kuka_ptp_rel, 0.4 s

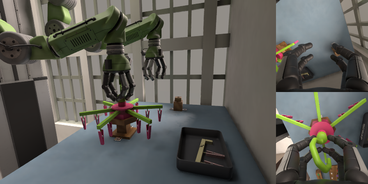R joints -41 26 11 73 124 143 157, 462 133 148, 0 0 -100, 99 13 0, 27, tips 18 -22 147, 18 22 146, -18 7 142, -18 -8 142. L joints 33 -11 70 51 55 -141 -82, 443 430 184, 0 -1 -100, 25 97 0, 52, tips 19 34 147, 18 -34 147, -18 -34 147, -18 34 146. Torso joints 802. Base. Camera 837 -264 283, -57 79 -21, 81 58 -5

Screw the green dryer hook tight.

R: PTP_REL {A1 0.26, A2 1.28, A3 2.55, A4 -5.88, A5 2.88, A6 -3.89, A7 -37.41}
R: GRIP(38.4)
R: SET_thumb({thumb_x 0.0, thumb_y -6.3, thumb_z 0.4})
R: SET_index({index_x 0.0, index_y 6.7, index_z 0.3})
R: SET_middle({middle_x 0.0, middle_y 15.2, middle_z 3.3})
R: SET_ring({ring_x 0.0, ring_y -15.1, ring_z 3.2})
L: GRIP(52.5)
